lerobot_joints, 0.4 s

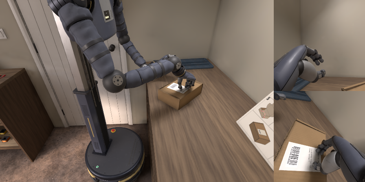R joints 27 14 -49 84 27 -52 8, 531 9 950, 1 7 -100, 79 62 5, 28, tips 15 26 124, 24 69 125, 7 69 125, -10 40 66, -21 39 60. L joints -2 30 -49 86 83 73 -28, 484 232 1006, 95 0 -32, -28 -47 -84, 20, tips 15 -30 124, 24 -64 125, 7 -64 125, -10 -40 66, -22 -39 60. Torso joints 927. Base. Camera 442 -782 1439, -20 81 -55, 98 21 -5
{"right_j1.pos": 27.0, "right_j2.pos": 14.2, "right_j3.pos": -48.9, "right_j4.pos": 83.6, "right_j5.pos": 27.1, "right_j6.pos": -52.1, "right_j7.pos": 7.8, "right_grip.pos": 29, "right_thumb_x.pos": 15.2, "right_thumb_y.pos": 25.9, "right_thumb_z.pos": 124.2, "right_index_x.pos": 23.6, "right_index_y.pos": 68.7, "right_index_z.pos": 125.5, "right_middle_x.pos": 6.7, "right_middle_y.pos": 68.9, "right_middle_z.pos": 125.2, "right_ring_x.pos": -9.8, "right_ring_y.pos": 40.0, "right_ring_z.pos": 66.3, "right_little_x.pos": -21.2, "right_little_y.pos": 39.2, "right_little_z.pos": 59.7, "left_j1.pos": -2.0, "left_j2.pos": 30.0, "left_j3.pos": -49.3, "left_j4.pos": 86.3, "left_j5.pos": 82.9, "left_j6.pos": 72.7, "left_j7.pos": -27.8, "left_grip.pos": 20, "left_thumb_x.pos": 14.8, "left_thumb_y.pos": -29.5, "left_thumb_z.pos": 124.1, "left_index_x.pos": 23.8, "left_index_y.pos": -64.4, "left_index_z.pos": 125.4, "left_middle_x.pos": 6.6, "left_middle_y.pos": -63.9, "left_middle_z.pos": 125.5, "left_ring_x.pos": -9.6, "left_ring_y.pos": -40.4, "left_ring_z.pos": 66.1, "left_little_x.pos": -21.7, "left_little_y.pos": -39.4, "left_little_z.pos": 59.7, "t1.pos": 926.7, "forward.pos": 0.0, "left.pos": 0.0, "turn_left.pos": 0.0}

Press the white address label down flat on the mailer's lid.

{"right_j1.pos": 26.8, "right_j2.pos": 14.7, "right_j3.pos": -48.7, "right_j4.pos": 85.9, "right_j5.pos": 26.7, "right_j6.pos": -53.9, "right_j7.pos": 8.6, "right_grip.pos": 36, "right_thumb_x.pos": 12.4, "right_thumb_y.pos": 20.2, "right_thumb_z.pos": 125.0, "right_index_x.pos": 23.5, "right_index_y.pos": 68.6, "right_index_z.pos": 125.1, "right_middle_x.pos": 6.7, "right_middle_y.pos": 69.0, "right_middle_z.pos": 125.3, "right_ring_x.pos": -10.6, "right_ring_y.pos": 40.0, "right_ring_z.pos": 66.3, "right_little_x.pos": -21.2, "right_little_y.pos": 39.2, "right_little_z.pos": 59.2, "left_j1.pos": -1.9, "left_j2.pos": 30.0, "left_j3.pos": -49.3, "left_j4.pos": 86.1, "left_j5.pos": 82.9, "left_j6.pos": 72.7, "left_j7.pos": -27.6, "left_grip.pos": 21, "left_thumb_x.pos": 14.6, "left_thumb_y.pos": -29.5, "left_thumb_z.pos": 124.0, "left_index_x.pos": 24.3, "left_index_y.pos": -63.9, "left_index_z.pos": 125.9, "left_middle_x.pos": 6.6, "left_middle_y.pos": -63.6, "left_middle_z.pos": 124.8, "left_ring_x.pos": -9.6, "left_ring_y.pos": -40.5, "left_ring_z.pos": 65.9, "left_little_x.pos": -21.1, "left_little_y.pos": -39.3, "left_little_z.pos": 59.4, "t1.pos": 926.5, "forward.pos": 0.0, "left.pos": 0.0, "turn_left.pos": 0.0}
